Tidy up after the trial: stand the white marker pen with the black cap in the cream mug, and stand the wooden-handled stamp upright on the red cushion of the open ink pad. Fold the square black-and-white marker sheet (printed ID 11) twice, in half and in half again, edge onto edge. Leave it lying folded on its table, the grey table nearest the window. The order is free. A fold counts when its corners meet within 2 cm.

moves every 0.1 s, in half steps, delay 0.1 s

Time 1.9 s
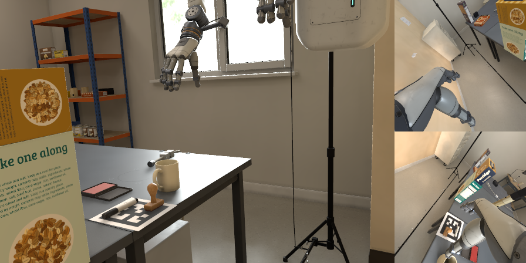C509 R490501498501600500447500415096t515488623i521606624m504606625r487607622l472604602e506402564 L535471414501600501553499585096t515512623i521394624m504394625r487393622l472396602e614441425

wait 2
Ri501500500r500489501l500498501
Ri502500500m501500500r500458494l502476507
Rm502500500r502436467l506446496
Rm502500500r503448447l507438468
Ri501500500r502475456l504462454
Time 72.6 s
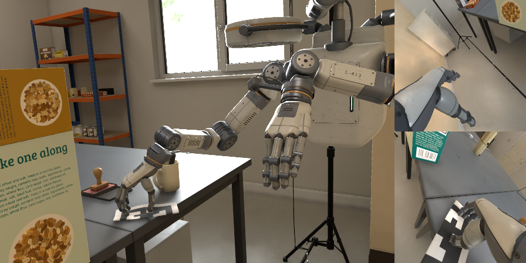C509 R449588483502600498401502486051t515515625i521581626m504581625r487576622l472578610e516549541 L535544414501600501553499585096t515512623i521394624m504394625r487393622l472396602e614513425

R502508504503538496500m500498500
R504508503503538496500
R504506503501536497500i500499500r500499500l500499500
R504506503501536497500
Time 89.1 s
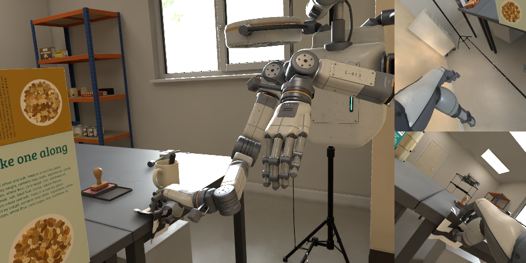C509 R465590478442573535438432538024t515530623i521569625m504571625r488569622l472571609e532557515 L535544414501600501553499585096t515512623i521394624m504394625r487393622l472396602e614513425

R508490494t500505500i500496500l500497500
R510490493i500497500r500498500l500498500
R510488493t501504500i500497500m500498501r500498500l500498500
R509488495t501504499i500496499m500497500r500497500l500497500
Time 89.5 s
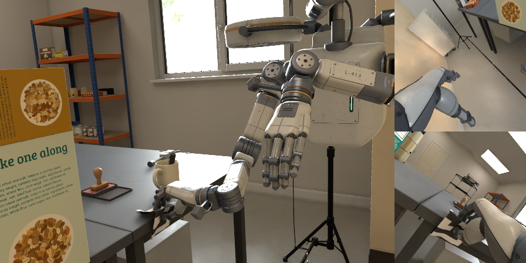C509 R468588477442573535438432538017t515534623i521566625m505568624r488566622l472568609e532557514 L535544414501600501553499585096t515512623i521394624m504394625r487393622l472396602e614513425

R509488495m500496500r500497500l500496500
R509490495t500504499i500496500r500497500
R510490493i500497500e511504494
R510488493m500498500r500498500l501498500
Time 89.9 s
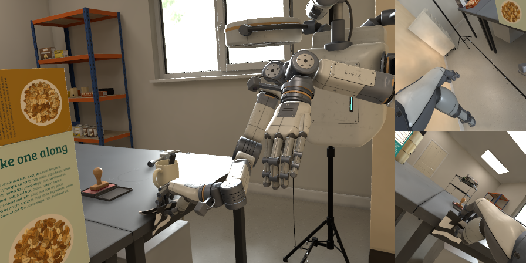C509 R470585476442573535438432538010t516538622i521563624m505564624r488562622l472564609e533558514 L535544414501600501553499585096t515512623i521394624m504394625r487393622l472396602e614513425

R509488495t500503499i500497499r500498500
R507490496m500498500r500498500l500498500
R507488496t500502500
R504474498l500499500
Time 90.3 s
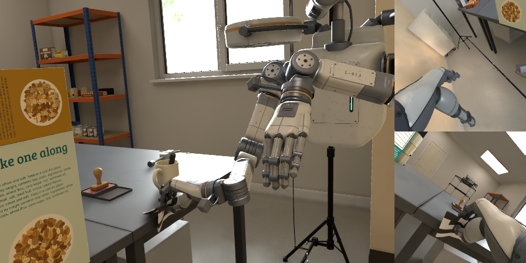C509 R471583475442573535438432538006t516540621i521560624m505562624r488560622l472562609e534558514 L535544414501600501553499585096t515512623i521394624m504394625r487393622l472396602e614513425

R496460502t500501500i500499500m500499500r500499500l500499500e499500503
R479458511502500504500t500502500i500498500l500499500e503502505
R463466524504500507500m500498500r500499500l500499500e505504509
R446480535506502508500r500499500l500499500e501506511
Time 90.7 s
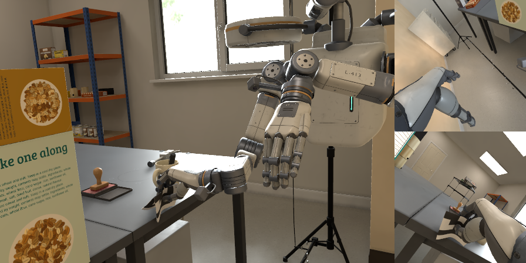C509 R467574477440571536440430538003t516541622i521559624m505561624r488559622l472561609e534558515 L535544414501600501553499585096t515512623i521394624m504394625r487393622l472396602e614513425

R437492540507502510500t500502499i500498500m500498500r500498500l500498500e490502515
R434496542507500510500i500498500r500498500
R434496542506500511500t500502499l500498500
R436498541506500511500i500498500m500499500r500499500
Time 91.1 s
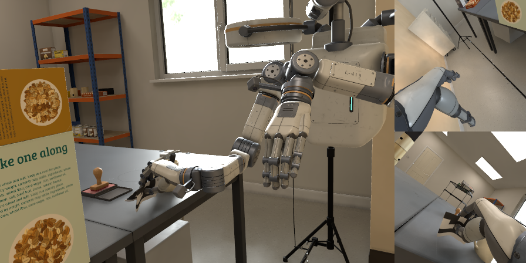C509 R452573486435565540445424534001t516542621i521558624m505559624r488557622l472559609e530558519 L535544414501600501553499585096t515512623i521394624m504394625r487393622l472396602e614513425

R437498540507500510500
R448498534506500508500t500503500r500499500
R463498524503500505500i500498499m500499500l500499500
R480498513r500499500
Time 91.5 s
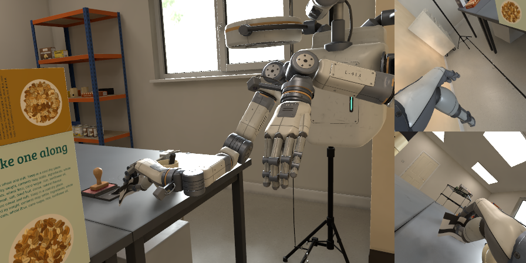C509 R441572494432559543450419531001t516542622i521558624m505558624r488557622l472558609e525555522 L535544414501600501553499585096t515512623i521394624m504394625r487393622l472396602e614513425

R493500504501500502500t500503499i500497499m500498500r500498500l500499500
hold
Rt500503499l500499500
hold
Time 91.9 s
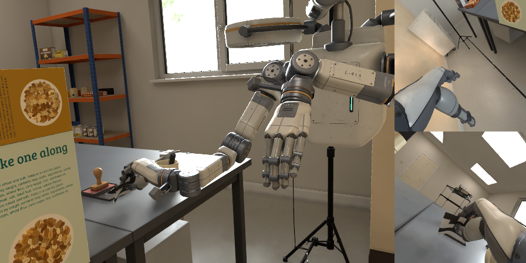C509 R440572494431558543450419531000t516543622i521558624m505557624r488555622l472557609e524555522 L535544414501600501553499585096t515512623i521394624m504394625r487393622l472396602e614513425

R500502500i500496499
R498518501
R496534502499500498500t500504499
R500538500498500496500r500499500
R509534495496500493500l501499500
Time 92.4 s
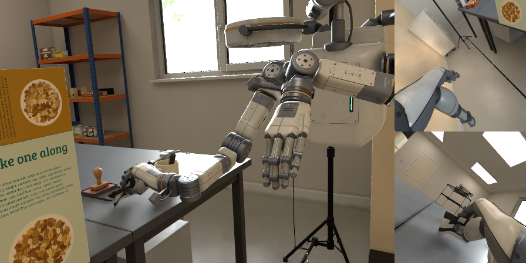C509 R439578495432560543449420531000t516543622i521558625m505557624r488555622l472557609e525555520 L535544414501600501553499585096t515512623i521394624m504394625r487393622l472396602e614513425

R515528490493500490500m500498500
R519522488492500489500
R520518487491500487500
R520514487491500482500t500505498i499495499r500499500l500499500
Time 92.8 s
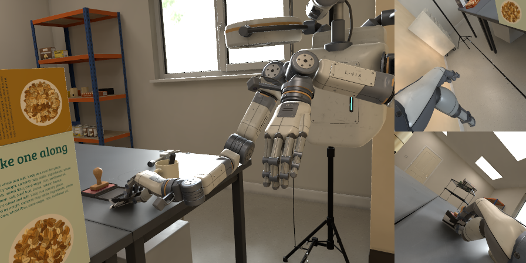C509 R444584492437568539443426536000t516542622i521558625m505557625r488554622l473556609e527556519 L535544414501600501553499585096t515512623i521394624m504394625r487393622l472396602e614513425

R517510489491500482500
R514508493490500485500
R507504496488500481500t500503499i500497499m500499499r500501500l500501500
R502502499485500476500t500496501i500501500m499503500r500506500l500506500
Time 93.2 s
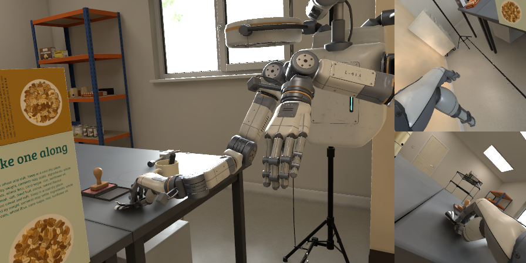C509 R447586490447578533434438541001t515541623i521557625m505556625r488553622l473555609e529557519 L535544414501600501553499585096t515512623i521394624m504394625r487393622l472396602e614513425

R500502500481500472500t500492501i500504500m499505500r500508500l499508500
R500502500480500470500t500489501i500506500m500507500r500508499l499509500
R500502500481500469500t500490501i500507500r500506500l500507500
R500500500481500469500t500492500i500507500m500505500r500506500l501507500
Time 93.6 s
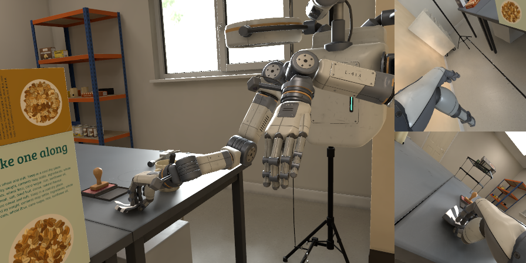C509 R448586489467592521422461549016t515532624i521563625m504563625r488562621l472565609e528557519 L535544414501600501553499585096t515512623i521394624m504394625r487393622l472396602e614513425

R500502500481500469500t499492501i500504501
R500504500480500470500t499490500i500504500m500505500r500505500l500505500
R502502499481500472500t499491501i500502500r500504500
R502502499483500473500t500490501i500504500m500505501r500505500l500505500
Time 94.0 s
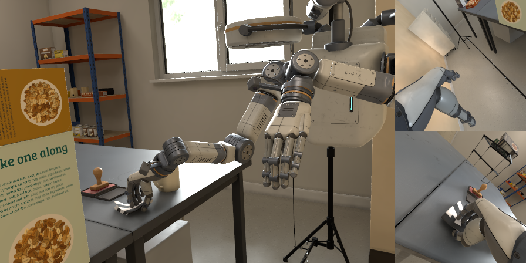C509 R449587489489599507416487553029t515524624i521568625m504568625r488568622l473571609e525554518 L535544414501600501553499585096t515512623i521394624m504394625r487393622l472396602e614513425

R500502500484500474500t500492500l500503500
R500500500486500478500i500505500m500505500r500505500l500505500
R502500499490500485500t501500500r500504500
R504502498494500489500t501500500i500506500m500506500r500505500l500505500
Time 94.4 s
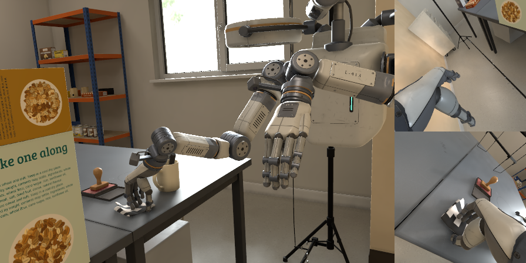C509 R450587488505600497415506553041t515517624i521573625m504573625r488574622l472576609e522552516 L535544414501600501553499585096t515512623i521394624m504394625r487393622l472396602e614513425

R504500498i500505500m500504500
R504502498t500497500i500507500m500505500r500505500l500505500
R505502497i500506500
R505502497i500506500
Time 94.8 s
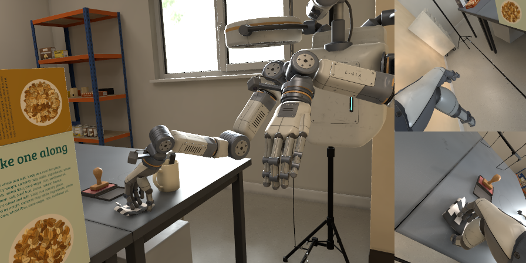C509 R451587487508600496415509553049t515515624i521579625m504579625r488579622l472581609e522551516 L535544414501600501553499585096t515512623i521394624m504394625r487393622l472396602e614513425

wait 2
Ri501501500
hold
R500500500497502499500i501500500
R501494502491502491500m500499500
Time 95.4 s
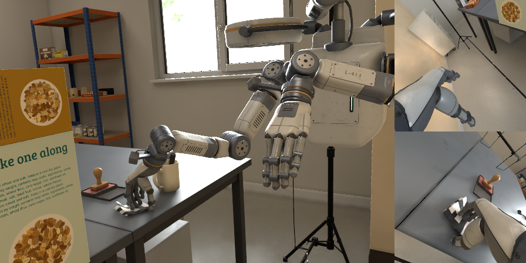C509 R451587487507600496415508553051t515514624i521581625m504580625r488580622l472582609e523552516 L535544414501600501553499585096t515512623i521394624m504394625r487393622l472396602e614513425

R499488503486500482500m500500501r500497500l500497500
R496482505484500479500t500505500i499498500m500499500r500496500l500496500
R494480505488500481500t500504500i499495500m500496500
R494486505493500490500
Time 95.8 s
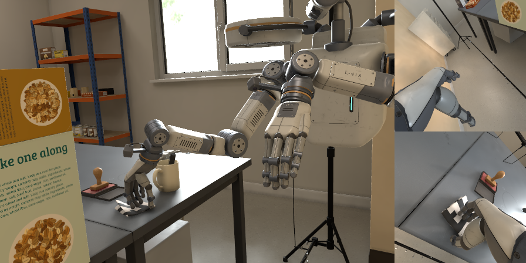C509 R451584488520597486418524552048t515516624i521581625m504579625r488577622l472579609e519548515 L535544414501600501553499585096t515512623i521394624m504394625r487393622l472396602e614513425

R493494504498500496500t500503500i500495500m500495500r500497500l500497500
R495500503t500503500i500496500
R495500503t500502500i500499500m500499500r500495500l500496500
R495502503t500506499i500497500m500498500r500496500l500496500
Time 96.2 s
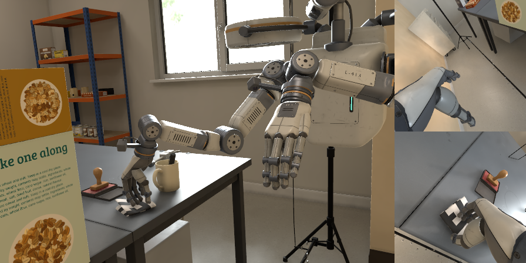C509 R450583488523596485419528551039t515520624i521575625m504574625r488574622l472576609e517547515 L535544414501600501553499585096t515512623i521394624m504394625r487393622l472396602e614513425

R495502503t500504500i500496500m500495500r500495500l500496500
R495502503t500504500l500497500
R495502503t500503500i500496500m500495500r500495500l500495500
R496502505t500503500i500496500m500495500r500496500l500495500
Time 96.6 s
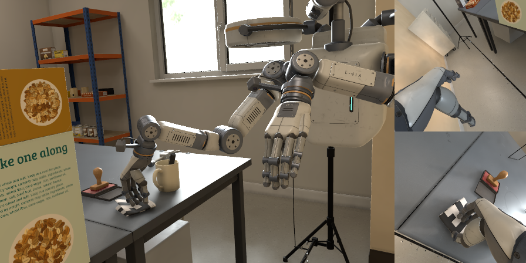C509 R449583489523596485419527551030t515524624i521571625m504569625r488568622l472571609e517546515 L535544414501600501553499585096t515512623i521394624m504394625r487393622l472396602e614513425

R496502505t500504500i500496500
R496508502501500502500i500496500m500497500
R500512500502500504500t500501500i501500500m500499500r500496500l500497500
R502514499503500505500t500505499i500498500m500498500r500496500l500496500
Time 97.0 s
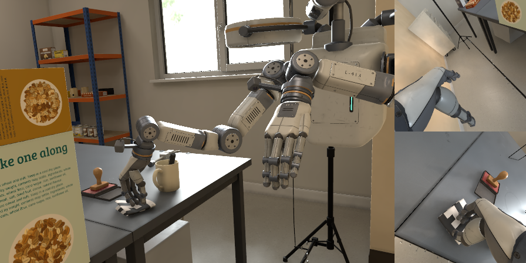C509 R448584490522596485418526551022t516528624i521566625m504565625r488565622l472567609e517547516 L535544414501600501553499585096t515512623i521394624m504394625r487393622l472396602e614513425

R502514499505500509500t500501500i500499500m500499500r500496500
R504512498511500517500t500505499i500497499m500498499
R505510497517500523500t499498501i500501500m499500500r500502500l500502500e522522511
R506510495517500525500t499499501i500500501m500501500r500504500l500504500
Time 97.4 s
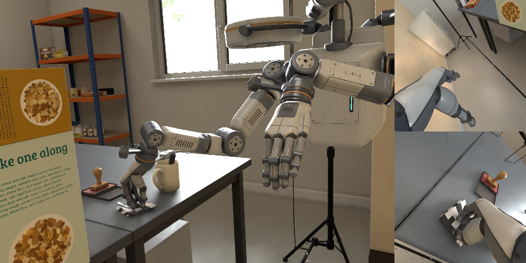C509 R448587490512599491416515553017t516531624i521564624m504563625r488561622l472563609e520550517 L535544414501600501553499585096t515512623i521394624m504394625r487393622l472396602e614513425

R506510495516500526500
R505510497513500520500
R504512498509500513500t500498500
Ri500501500
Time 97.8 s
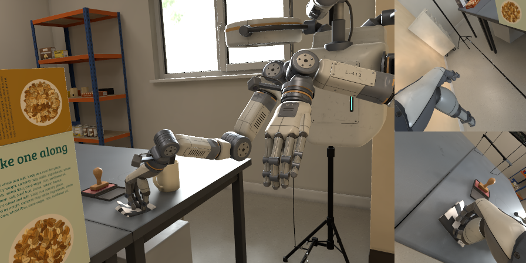C509 R448587489495600501415495553018t514531624i521564626m504564625r488564622l472567609e524554518 L535544415501600501553499585096t515512623i521394624m504394625r487393622l472396602e614513425

R503514501503500501500t501498500
hold
Rt502497501
hold
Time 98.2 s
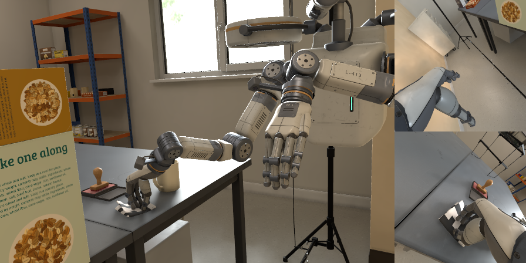C509 R449587489493600503416492553018t514531624i521564626m504564625r488565622l472567609e525554518 L536544415501600501553499585096t515512623i521394624m504394625r487393622l472396602e614513425

hold
R504496500499500498500
R509482495498502496500t502489501i500506500m500507500r500507500l501506500
R513472486495506496500t501485500i500510500m500510500r500510500l501510500
R519468476492512493500t500494500i500505500m500505500r500505500l500505500
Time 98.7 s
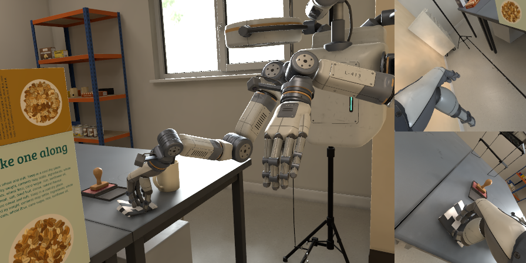C509 R451584487495600501416495555033t516522625i521570626m504570625r488570622l473572610e525553517 L535544414501600501553499585096t515512623i521394624m504394625r487393622l472396602e614513425

R523474470491516491500t499492500i500510500m500510500r500510500l500510500
R523480467488518490500t499496500m500507500
R523484467488516490500
R524486465492512493500
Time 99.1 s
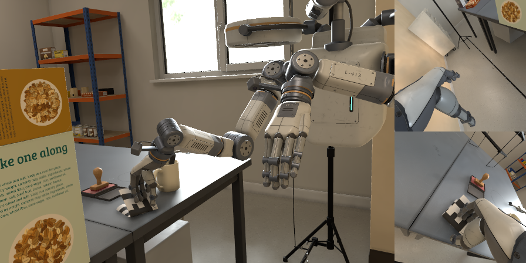C509 R456579480501600493424506565049t515515625i521579626m504579625r488579622l473582610e525550510 L535544414501600501553499585096t515512623i521394624m504394625r487393622l472396602e614513425

R525490457495508496500
R521494453
R497500461
R478504471
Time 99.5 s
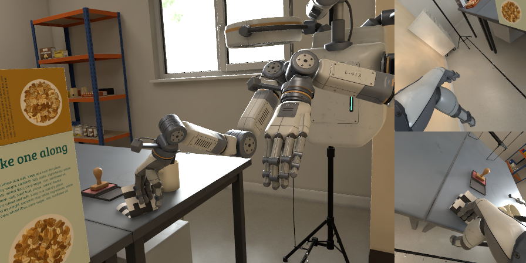C509 R459578471503600491426508567050t515514625i521579626m504579625r488580622l473582610e525547503 L535544414501600501553499585096t515512623i521394624m504394625r487393622l472396602e614513425

R480504483
hold
hold
hold
hold
